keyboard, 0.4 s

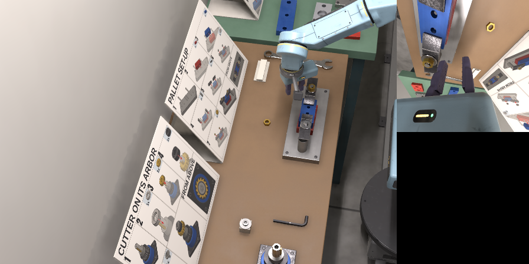R 170 1494 1227, 0 100 0, -94 0 -33, 30. Base. Camera 1617, -6 81 59, 100 7 0

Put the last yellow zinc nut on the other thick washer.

> a25 f20 s16 q44
